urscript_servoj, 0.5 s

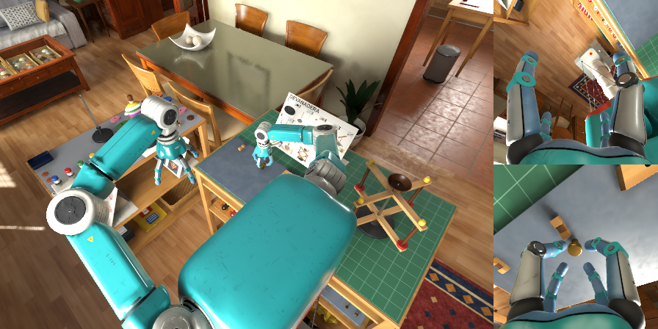R joints 34 65 -46 79 -107 73 91, 476 -493 66, 1 0 -100, -26 97 0, 40, tips 0 -27 123, 27 0 123, 0 27 123, -27 0 123. L joints 112 27 -63 82 -70 104 -6, 419 -12 492, 1 0 -100, 0 -100 0, 126, tips 0 73 123, 73 0 123, 0 -73 123, -73 0 123. Torso joints 557. Base. Camera -117 236 1133, 46 -47 -76, -73 -68 -2
servoj([0.5881, 1.1353, -0.8101, 1.3723, -1.8630, 1.2677, 1.5909]) # right
rq_move(174) # right
set_thumb([0.000, -0.027, 0.123]) # right
set_index([0.027, 0.000, 0.123]) # right
set_middle([0.000, 0.027, 0.123]) # right
set_ring([-0.027, 0.000, 0.123]) # right
servoj([1.9577, 0.4645, -1.1033, 1.4307, -1.2137, 1.8180, -0.1103]) # left
rq_move(0) # left
set_thumb([0.000, 0.073, 0.123]) # left
set_index([0.073, 0.000, 0.123]) # left
set_middle([0.000, -0.073, 0.123]) # left
set_ring([-0.073, 0.000, 0.123]) # left
set_torso([0.557])
set_base([0.000, 0.000, 0.0000])

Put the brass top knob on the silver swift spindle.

servoj([0.5783, 1.0989, -0.8249, 1.3200, -1.8828, 1.2314, 1.5749]) # right
rq_move(175) # right
set_thumb([0.000, -0.026, 0.124]) # right
set_index([0.027, 0.000, 0.124]) # right
set_middle([0.000, 0.027, 0.124]) # right
